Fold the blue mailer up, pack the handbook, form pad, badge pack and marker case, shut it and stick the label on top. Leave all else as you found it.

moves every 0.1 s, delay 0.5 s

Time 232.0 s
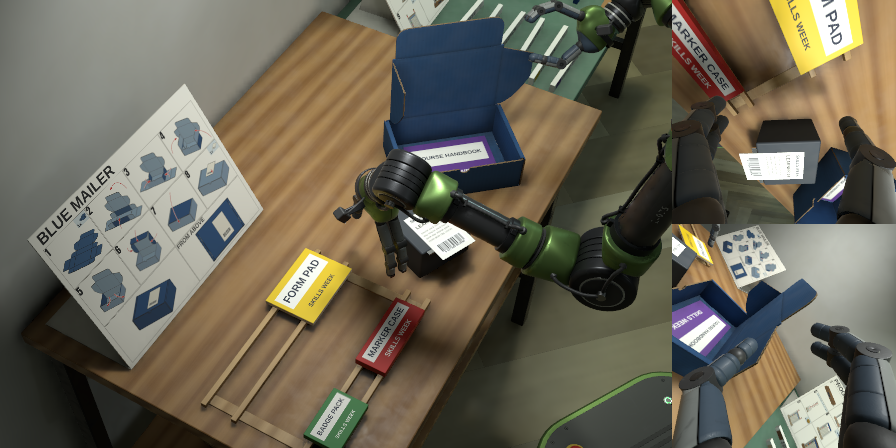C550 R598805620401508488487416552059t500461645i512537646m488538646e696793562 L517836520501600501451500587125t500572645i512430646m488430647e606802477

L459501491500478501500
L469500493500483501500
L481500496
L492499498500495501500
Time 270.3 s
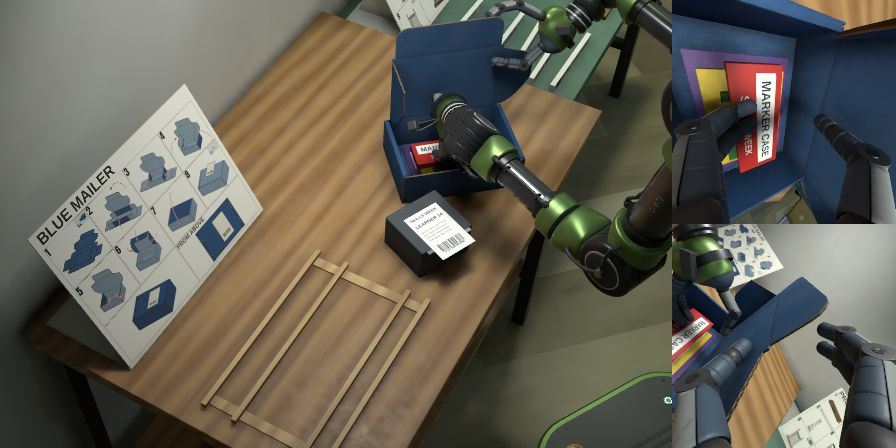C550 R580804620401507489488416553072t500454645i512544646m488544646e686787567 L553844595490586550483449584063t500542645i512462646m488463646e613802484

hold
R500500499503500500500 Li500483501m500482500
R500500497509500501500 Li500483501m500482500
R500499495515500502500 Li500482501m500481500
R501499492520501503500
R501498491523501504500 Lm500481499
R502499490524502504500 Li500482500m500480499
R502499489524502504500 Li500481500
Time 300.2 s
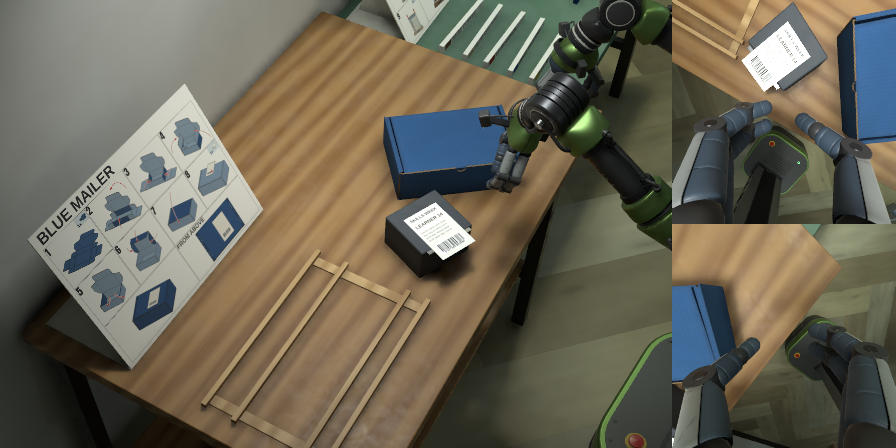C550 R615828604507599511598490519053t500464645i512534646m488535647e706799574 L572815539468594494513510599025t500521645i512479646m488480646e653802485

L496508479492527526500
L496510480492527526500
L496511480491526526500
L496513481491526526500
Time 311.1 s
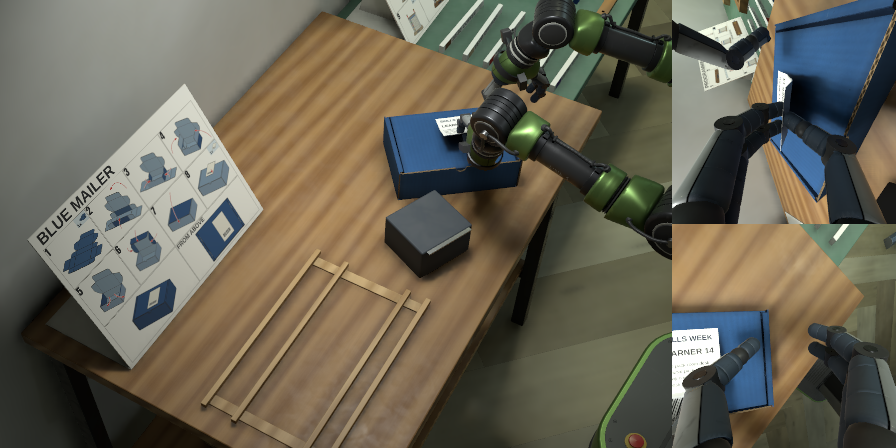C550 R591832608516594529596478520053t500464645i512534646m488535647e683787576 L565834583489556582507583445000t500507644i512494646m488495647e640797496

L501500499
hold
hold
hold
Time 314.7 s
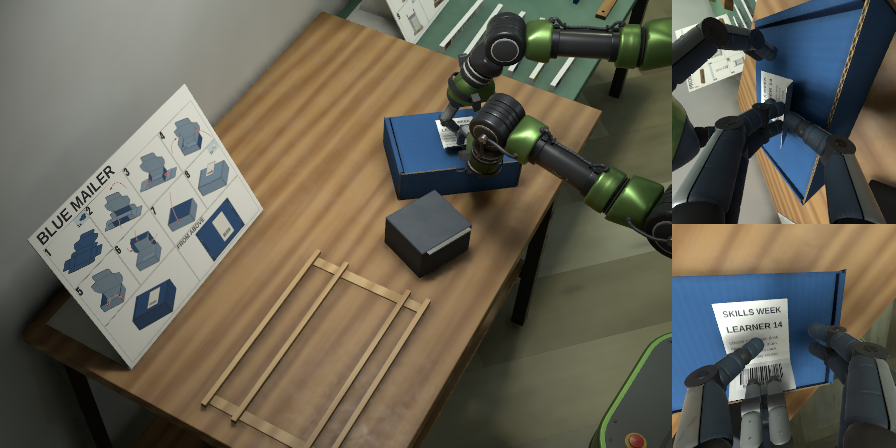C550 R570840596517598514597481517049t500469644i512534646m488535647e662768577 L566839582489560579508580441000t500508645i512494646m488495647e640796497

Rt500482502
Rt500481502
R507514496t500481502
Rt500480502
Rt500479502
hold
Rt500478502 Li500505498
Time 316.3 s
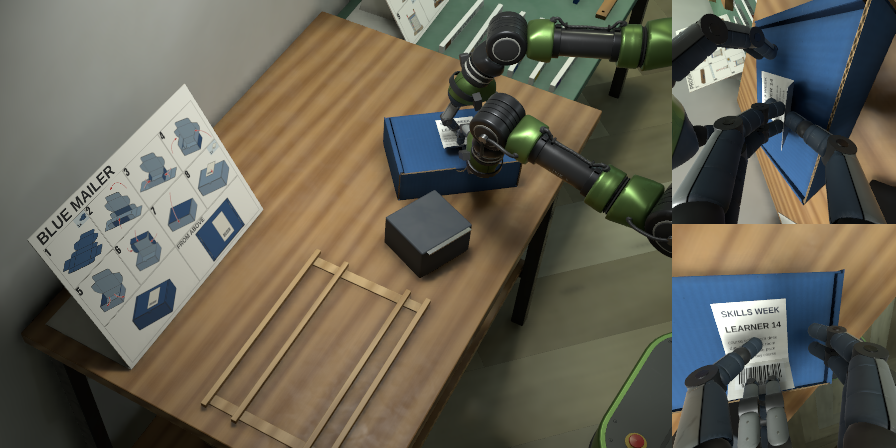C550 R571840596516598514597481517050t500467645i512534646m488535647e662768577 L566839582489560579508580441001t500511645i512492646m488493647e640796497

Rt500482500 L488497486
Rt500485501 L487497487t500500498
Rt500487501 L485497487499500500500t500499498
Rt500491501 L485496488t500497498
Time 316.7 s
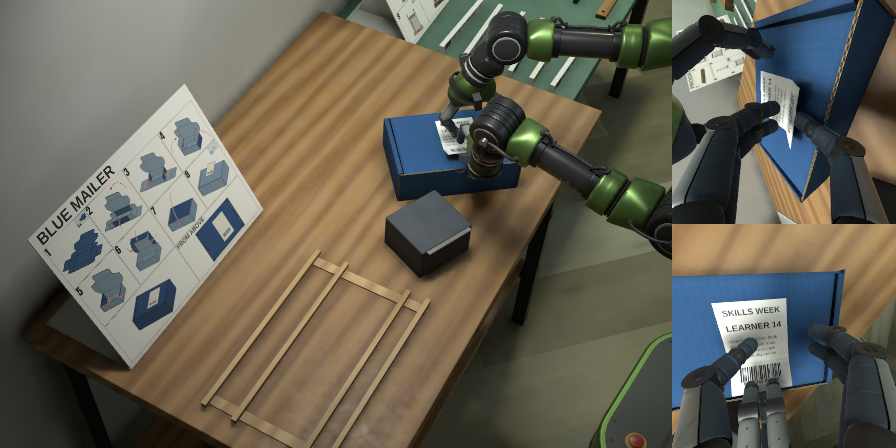C550 R570839595516598513597482518056t500461646i512534646m488535647e662768577 L565839580489559580508581441016t500519646i512486646m488486647e640797496

Rt500495501 L484496488
Rt500500501 L487496490t500496498
Rt500504502 Lt500495498
Rt500509502 Lt500495498
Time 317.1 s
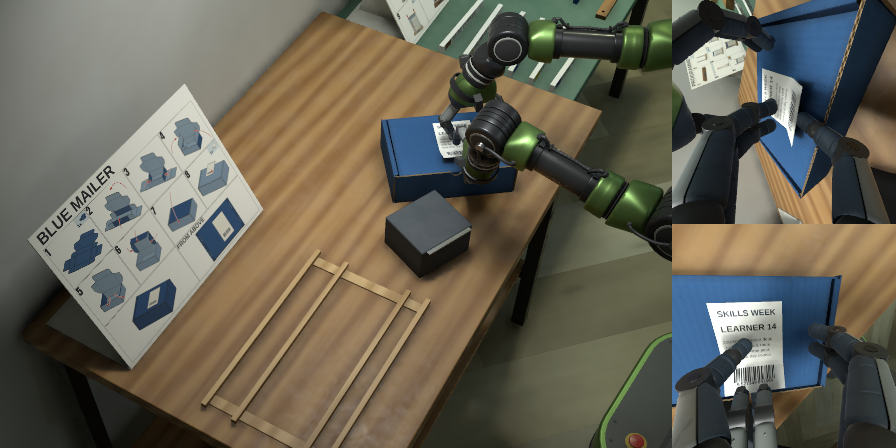C550 R570839594515598512597483520064t500454646i512534646m488535647e663769576 L562838577489559580507581442020t500522646i512484646m488484647e639796495

Rt500512502 Lt500495499
Rt500515501
Rt500517501 Lt500499501
Rt500518500
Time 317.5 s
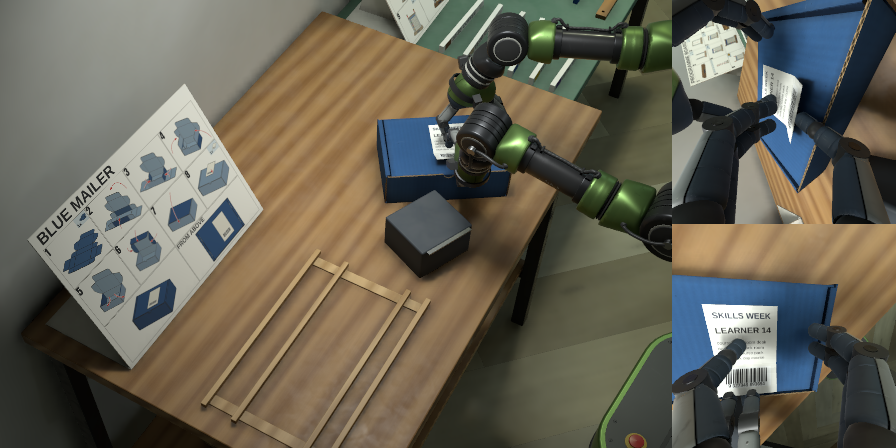C550 R569839594514598512597484520069t500448645i512534646m488535647e663769576 L559838575490559580507581441020t500521646i512484646m488484647e637796495

Rt500519500 Lt500501501
Rt500520500
Rt500518499 L502500503
Rt500514499 L502500504
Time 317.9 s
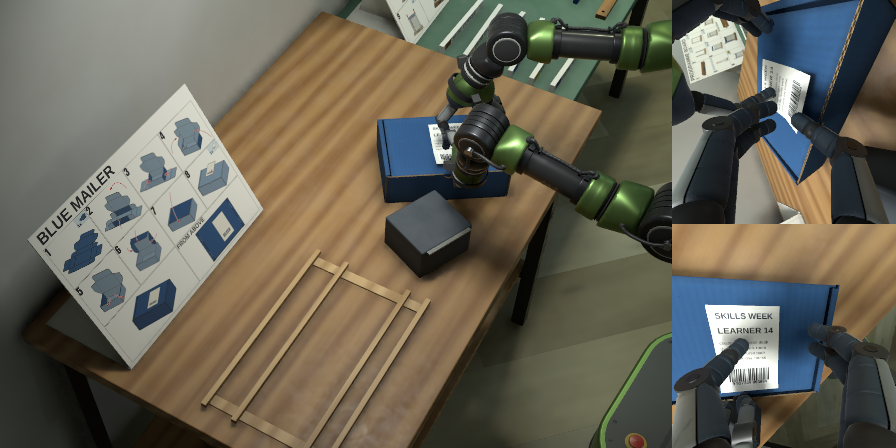C550 R569839594513598512597484520065t500452646i512534646m488535647e663769576 L558837574489559580507581441015t500516644i512484646m488484647e636795495

hold
Rt500503501
Rt500499502
Rt500496502
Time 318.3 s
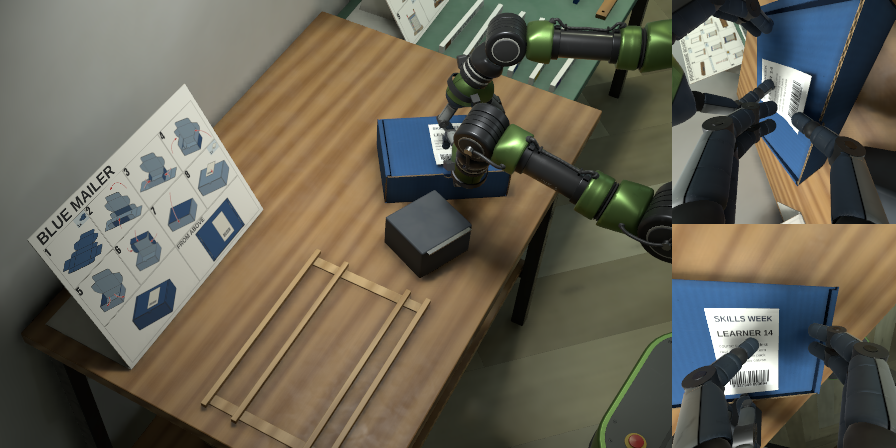C550 R569840595515598513597483519050t500467645i512534646m488535647e662769576 L558837574489560580507580441016t500517646i512484646m488484647e636796495

Rt500494503
Rt500492503
Rt500490503
Rt500489503
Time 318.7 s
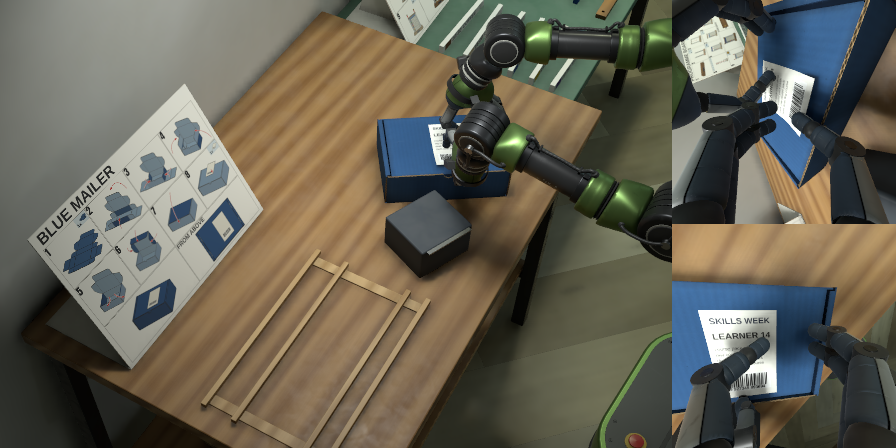C550 R569840595516598513597481518042t500476644i512534646m488535647e662768576 L558837575489560580507580441016t500517646i512484646m488484647e636796496

Rt500487503
Rt500486503
Rt500484502
Rt500483502
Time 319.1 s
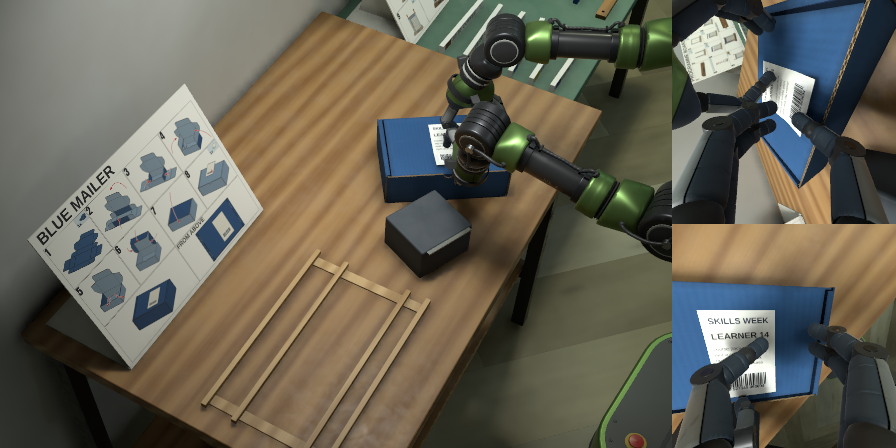C550 R570840595517598513596481518044t500474644i512534646m488535647e662768576 L558837575489559580507580441016t500517646i512484646m488484647e636795496

Rt500481502
R503510500501501497500t500481502 L496497499
R496505499502502499500t500480502 L490491497
R492503498504503500500t500478502 L478487494
R491503498505503501500t500477502 L466487492500501500500
R494505498505503501500t500479502 L456489491500502500500
R497507498505503501500 L450491490
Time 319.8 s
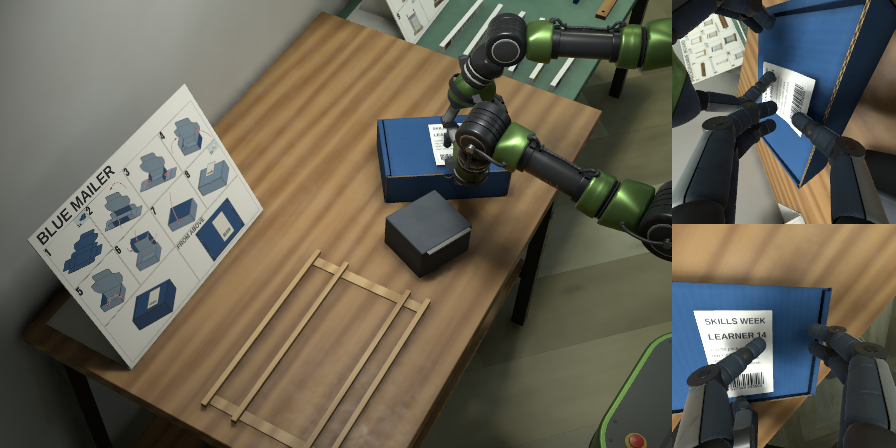C550 R571840595517598513596481518046t500471644i512534646m488535647e662768577 L558837575489560580507580441016t500517646i512484646m488484647e636795496

R500508496504503501500t500487501 L447492491500502499500
R502509492502502499500t500489500 L444494491499502499500
R504508487500502498500t500490500 L445495491499503500500
R505508483498501496500t500492500 L447495491499503500500
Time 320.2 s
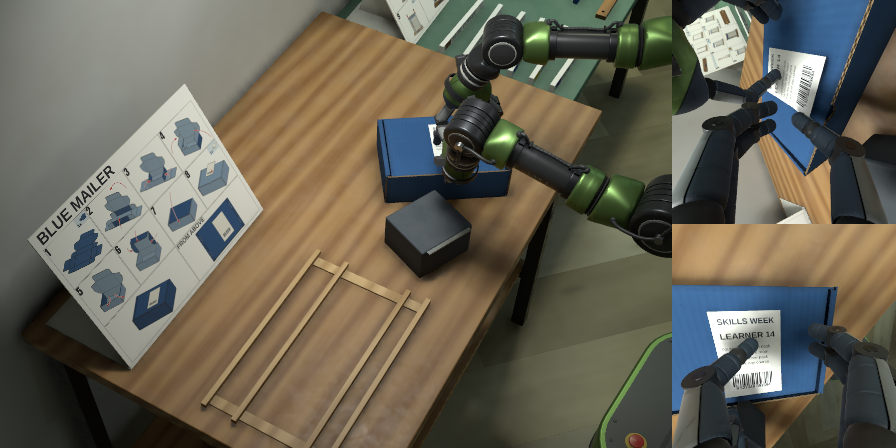C550 R568839594516597516597482515056t500461646i512534646m488535647e660766576 L552834573490560580507580441016t500517646i512484646m488484647e632794497

R506508479t500494500 L454495491
R507507477497500495500t500496500 L461495493
R507507476497500495500t500498501 L473496494499501500500
R508507476497500495500t500499501
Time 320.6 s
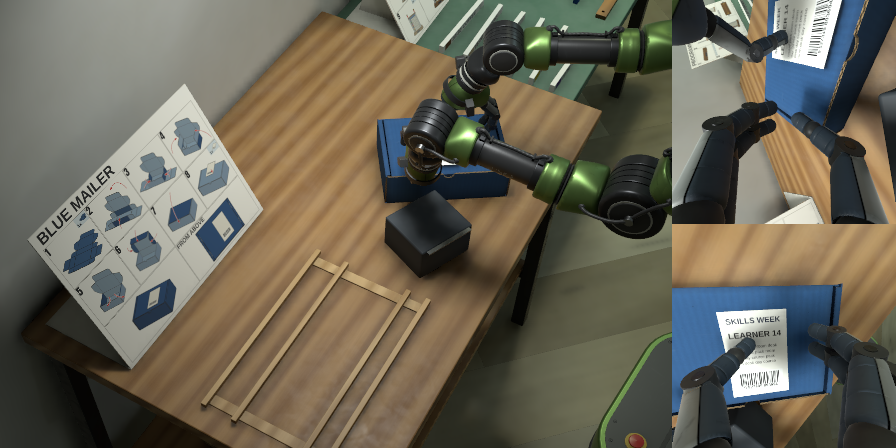C550 R566839593513597519598485512059t500459646i512534646m488535647e660767574 L535831571492560580506580441016t500517646i512484646m488484647e619786500

R507507477497500495500t500501501
R508507477497500495500t500501500
R508507479t500502500
R508507480498500496500t500502500
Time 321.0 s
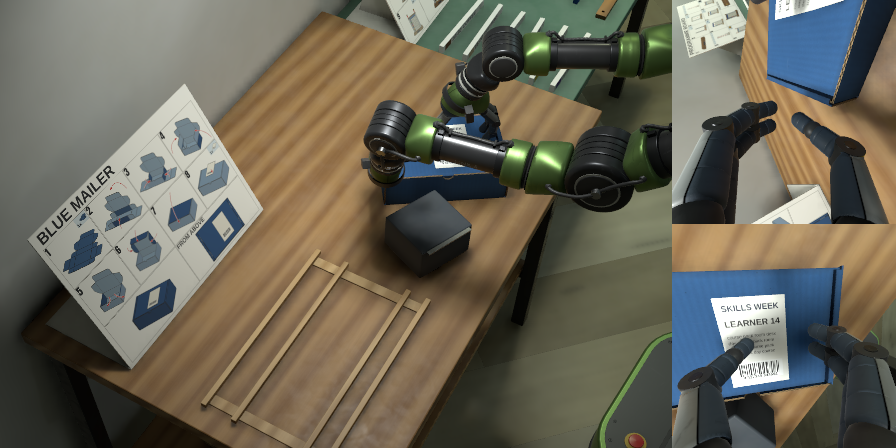C550 R566839588514598517598484511060t500457646i512534646m488535647e660767572 L521830569495560580505580440016t500517646i512484646m488484647e604773502

R507502486498500496500t500502500
R507495491
R508487496499500496500t500501501
R511479501
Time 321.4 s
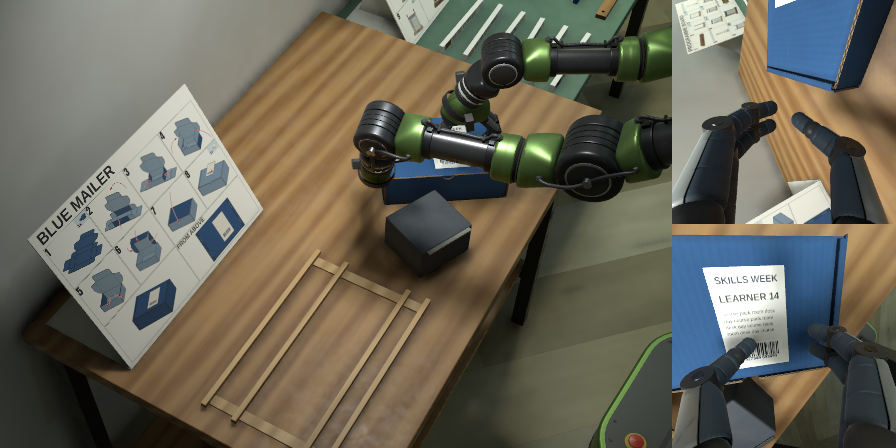C550 R566839581516598514598482511057t500460646i512534646m488535647e660766570 L518830568495560580504580440016t500517646i512484646m488484647e599767503

R518476506500500499500t500502500
R529478512500500501500
R540482517500500503500
R548484521499500504500
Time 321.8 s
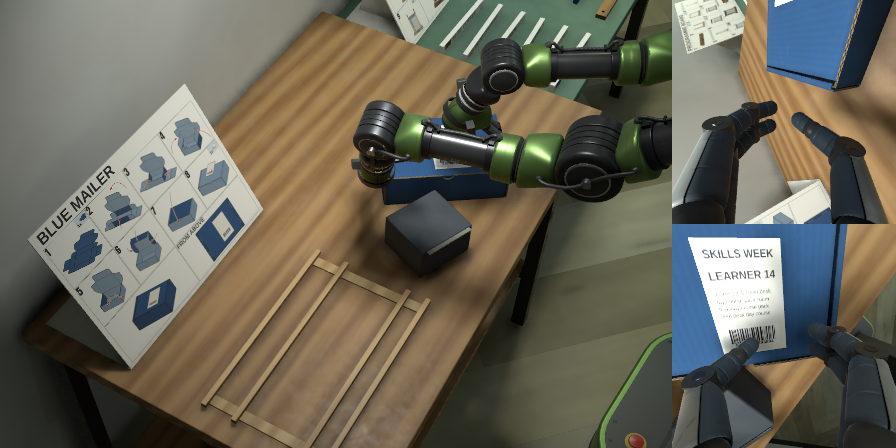C550 R568839577519597512597479511055t500463646i512534646m488535647e660767568 L518830568495560580504580440016t500517646i512484646m488484647e600767503

R553485523499500504500
R554485523499500503500
R555485523500500503500
R554485523500500503500
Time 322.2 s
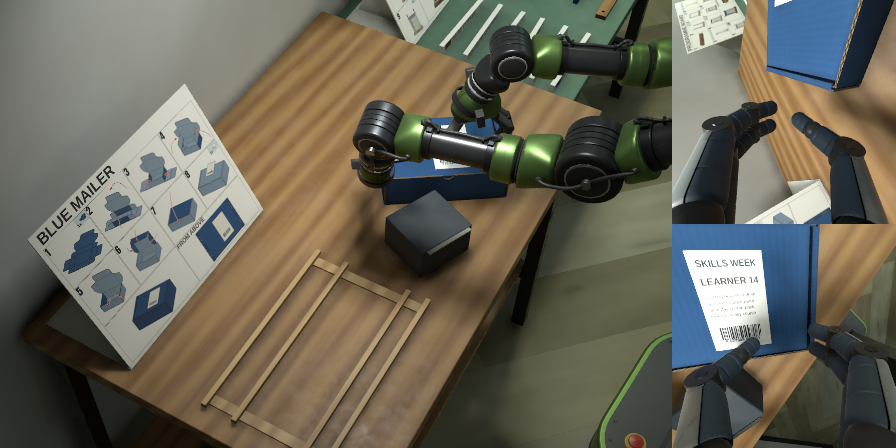C550 R574832579519598512597480511053t500465646i512534646m488535647e668776569 L518830568495560580504580440016t500517646i512484646m488484647e600768503

R552486523500500503500
R548487521500500503500
R542489518500500503500
R534490515
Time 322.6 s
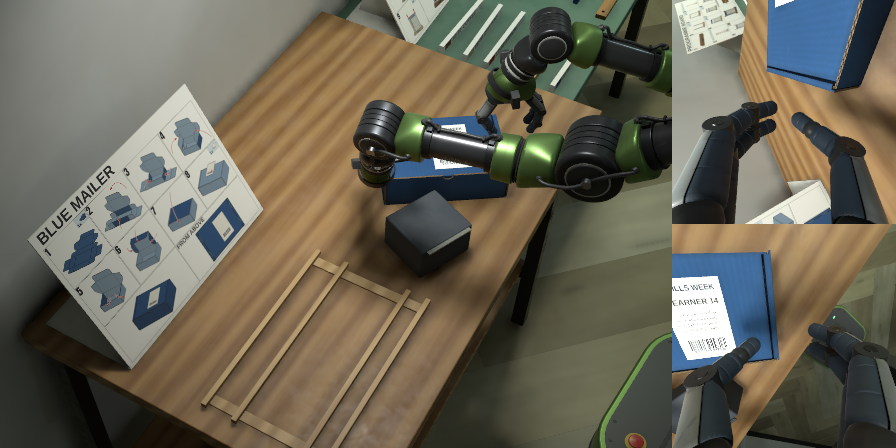C550 R590828586514598511598485511053t500465646i512534646m488535647e683788571 L518830568495560580504580440016t500517646i512484646m488484647e600767503

R525493510
hold
R508498503500500500500
hold
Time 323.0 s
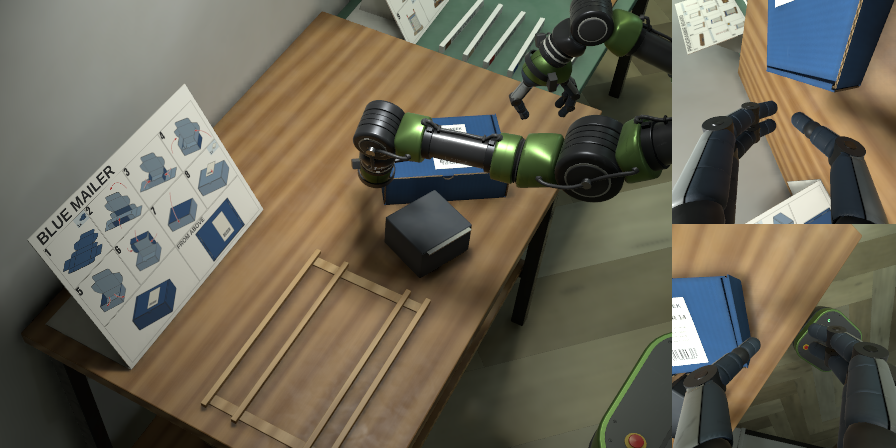C550 R603824592511599511599488511053t500465646i512534646m488535647e694794572 L518830568495560580504580440016t500517646i512484646m488484647e600767503

hold
hold
hold
hold
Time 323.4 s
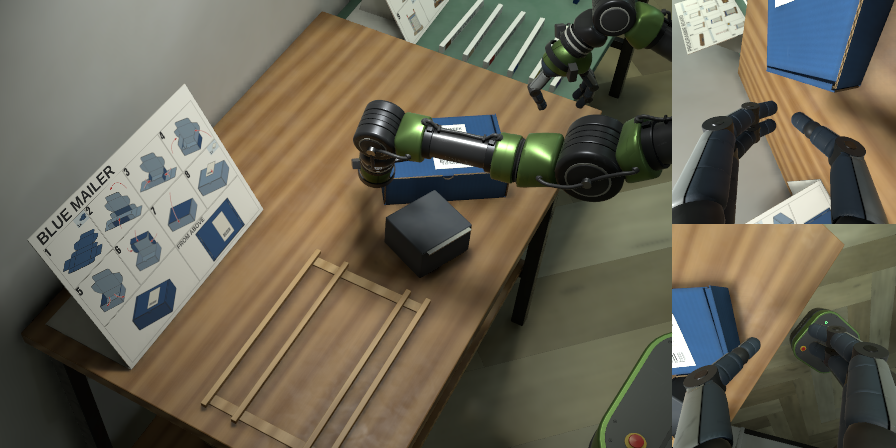C550 R610822595509599511599490511053t500465646i512534646m488535647e701797572 L518830568495560580504580440016t500517646i512484646m488484647e600767503

L502499499
L501498498
L501498497
hold
L502498499
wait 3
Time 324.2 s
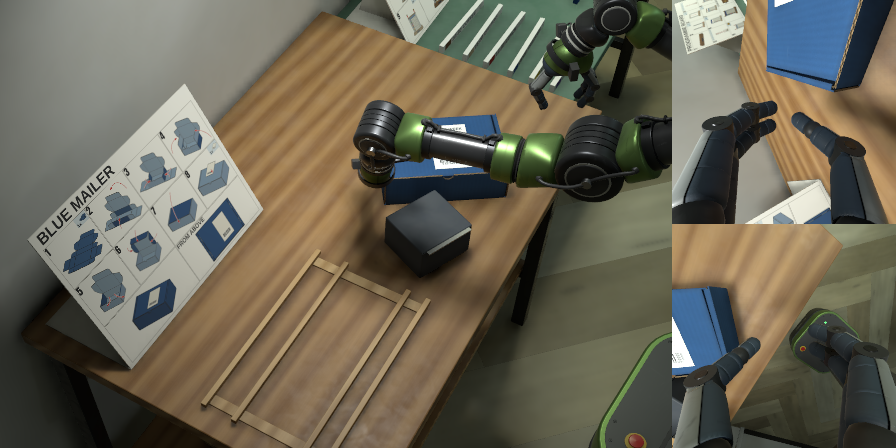C550 R610822595509599511599490511053t500465646i512534646m488535647e701797572 L518830568495560580504580440016t500517646i512484646m488484647e600767503

L502490500t500508500i500491501m500491500
L502482500t500517500i500483501m500483500
L502474500t500517500i500483500m500483500
L502471500m500488500
L502471500
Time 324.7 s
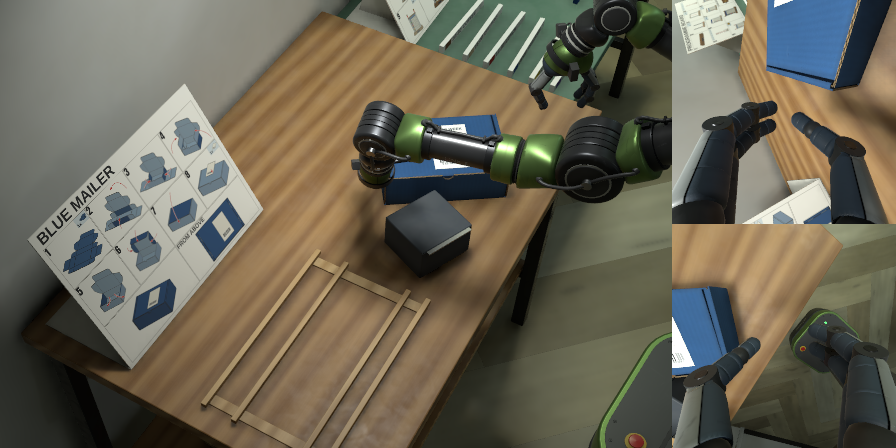C550 R610822595509599511599490511053t500465646i512534646m488535647e701797572 L518830568495560580504580440016t500517646i512484646m488484647e600768503

L502474500
L502482500i500499500
hold
hold
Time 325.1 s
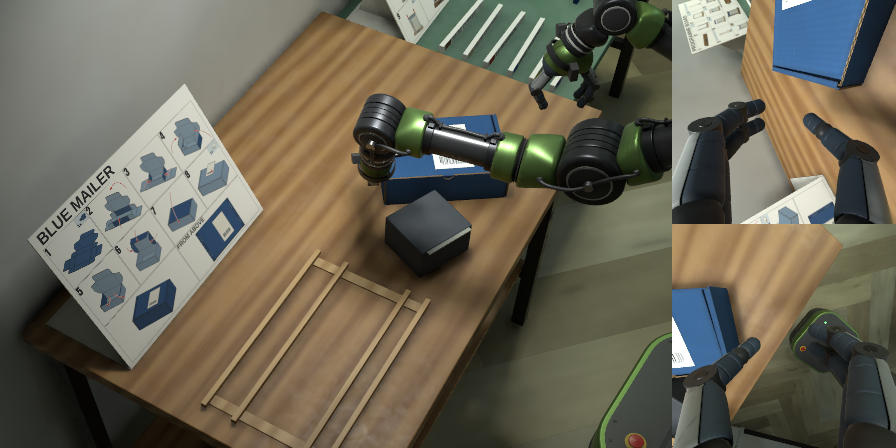C550 R610822595509599511599490511053t500465646i512534646m488535647e701797572 L518824567495561579504580440048t500534646i512468647m488468647e601769502

hold
hold
R491503499500500499500
R481507499501499498500
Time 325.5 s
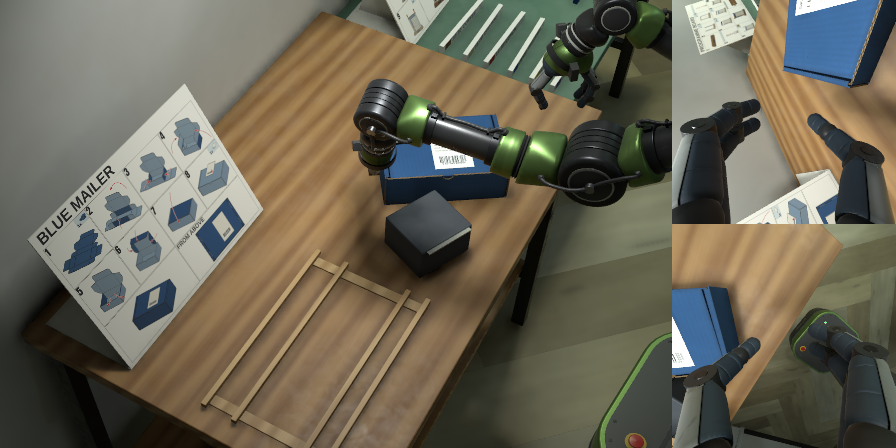C550 R610822595509599511599490511053t500465646i512534646m488535647e701797572 L518818567495561579504580440052t500535646i512466646m488466647e601769502

R467512498502499496500
R458516498504499495500 L501499500
R450518497504499494500
R446519497504498494500
R444517496504498495500
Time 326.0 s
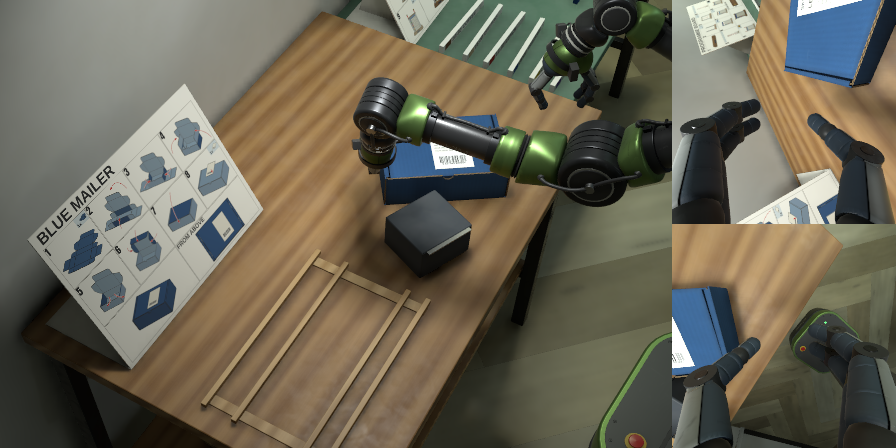C550 R609822595509599511599489511053t500465646i512534646m488535647e699796572 L518817567495560580504580440052t500535646i512466646m488466647e601769502

R444515496503499496500
R446512495
R451509495
R459507495
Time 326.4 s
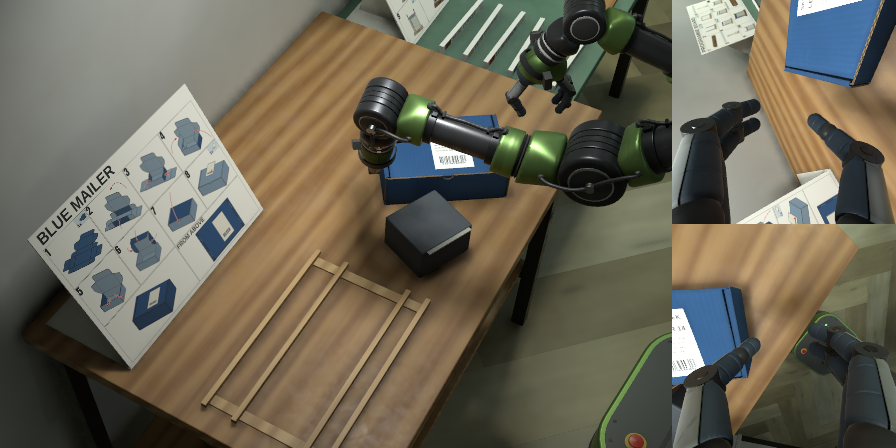C550 R598827595515598514598484512053t500465646i512534646m488535647e690792573 L518817568495560579504580440052t500535646i512466646m488466647e601769502

R468507495
R478508497500500502500
R486511498500500503500
R493513499500499504500
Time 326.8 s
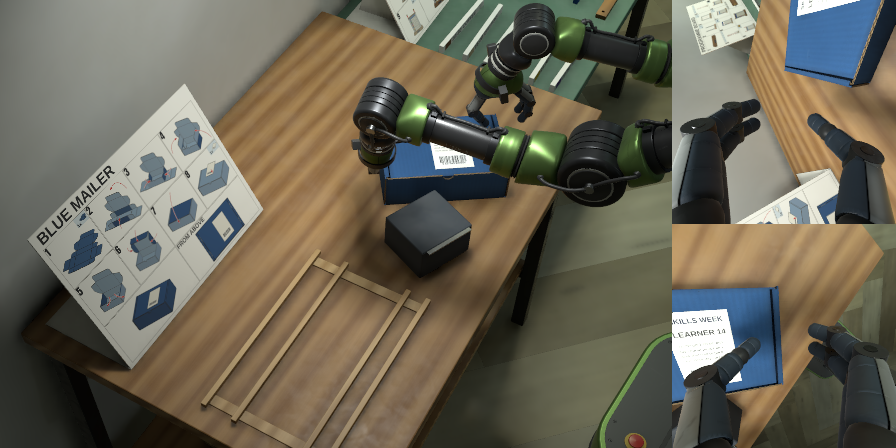C550 R579833594521596517597477512053t500465646i512534646m488535647e668776574 L518817567495560579504580440052t500535646i512466646m488466647e601769502

R498515499500499505500 L502498500
R501515500
R502513501500500504500
R503509504501500503500
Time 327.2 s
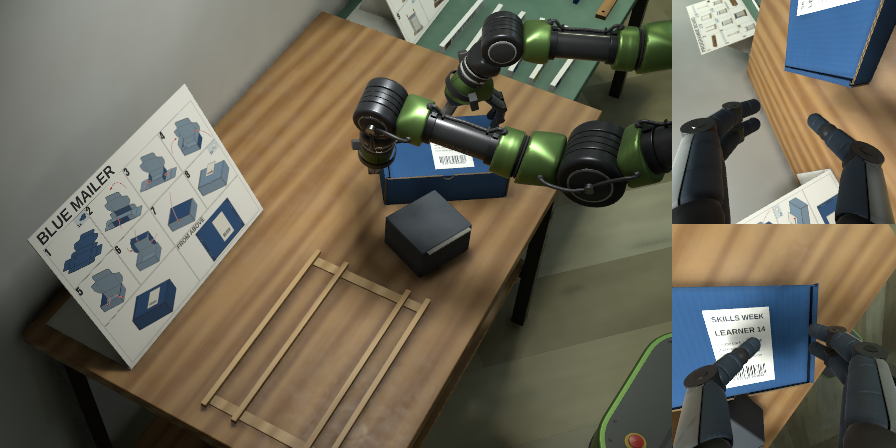C550 R569835592521596518597477512053t500465646i512534646m488535647e660766574 L518817567495560580504580440052t500535646i512466646m488466647e601769502

R503508507502499501500
R504508511503499500500t500495501
R504507514504499499500
R504507516505500499500t500493501
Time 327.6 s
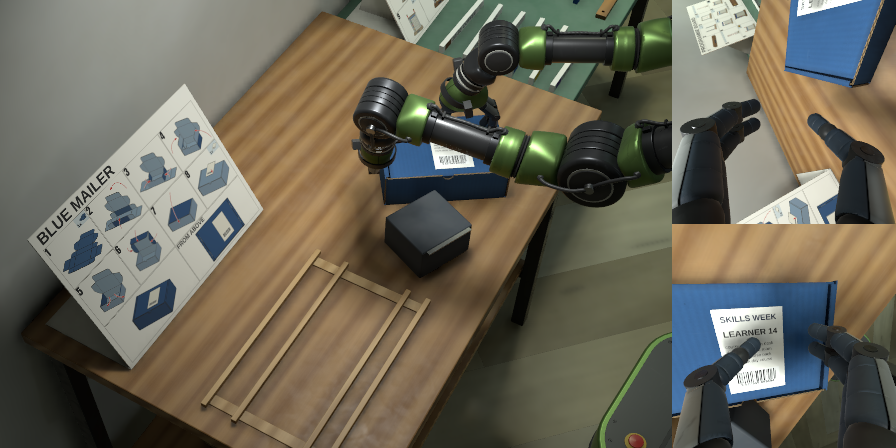C550 R566839592516597518597482513051t500466645i512534646m488535647e659765574 L518817567495560580504580440052t500535646i512466646m488466647e601769502

R504507516505500499500t500492502
R504507516505500499500
R505508516505499499500t500492502
R505508515505499499500t500492502
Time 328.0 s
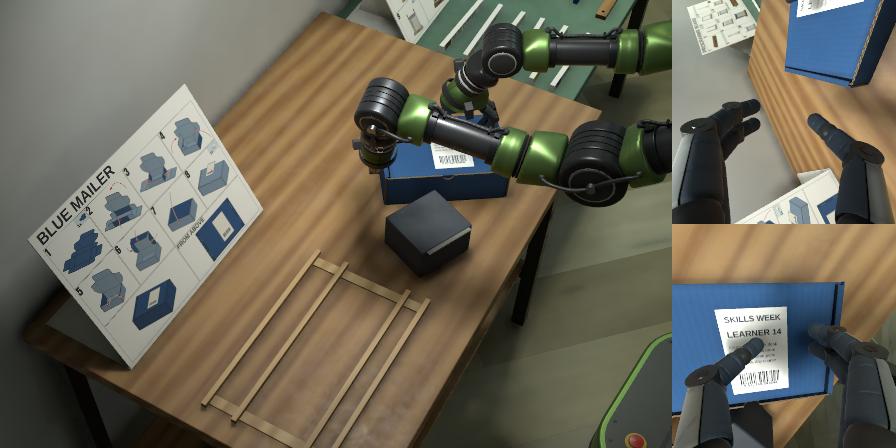C550 R566840593513597519598485514048t500469645i512534646m488535647e660766574 L518817567495560580504580440052t500535646i512466646m488466647e601769502

R505508514505500499500t500492502
R506509511t500492502
R506508508t500492502
R506502506501501496500
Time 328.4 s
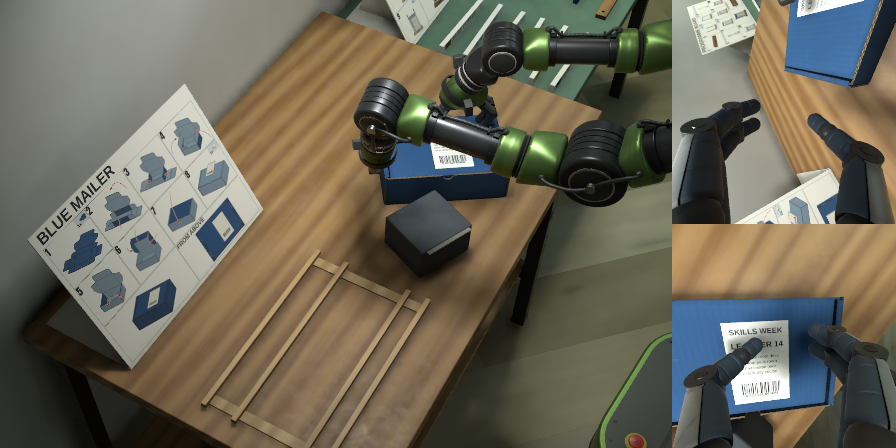C550 R565840597511597523598486514050t500467645i512534646m488535647e660766575 L518817567495560580504580440052t500535646i512466646m488466647e601769502

R506495505501501494500t500492501
R507487504500502492500
R510480502500502492500
R519476499499502495500t500499500
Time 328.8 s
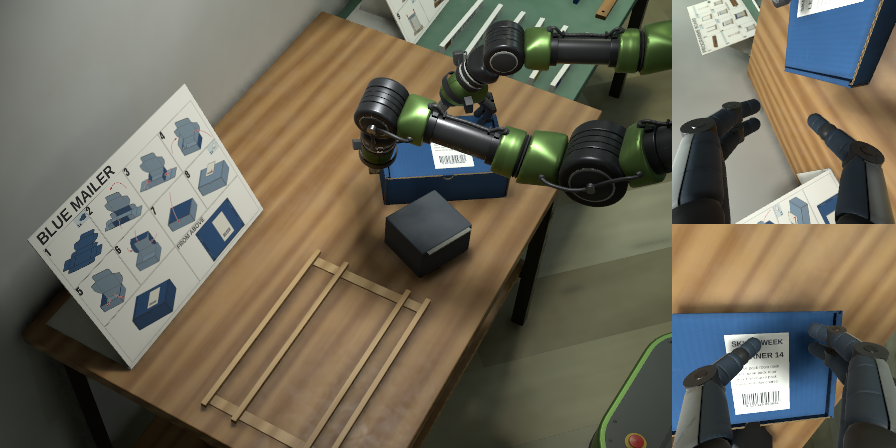C550 R565840600509596527598487514052t500465645i512534646m488535647e661767575 L518817567495560580504580440052t500535646i512466646m488466647e601769502

R531476496497501498500t500505500
R545480494496501501500t500506499
R553482494494501502500
R558484493494501503500t500503499
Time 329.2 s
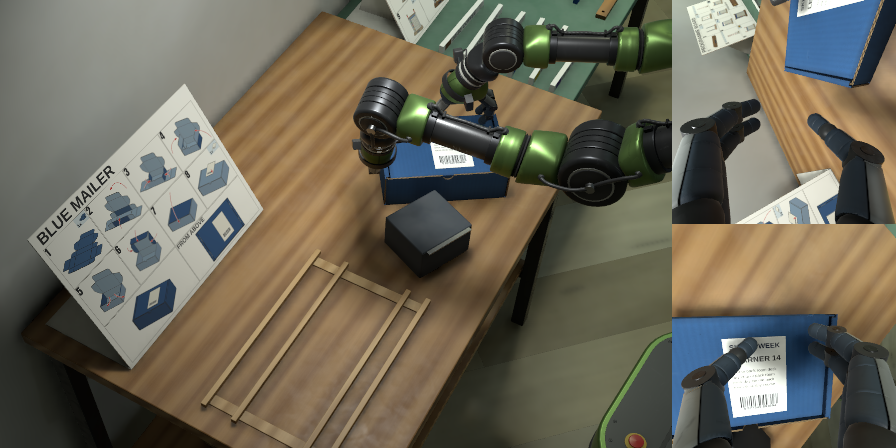C550 R566839601512595528598484514057t500460646i512534646m488535647e661767575 L518817568495560580504580440052t500535646i512466646m488466647e601769502

R560484494493501503500
R560484493493501503500t500501500
R559484493493501503500
R555486493494501502500
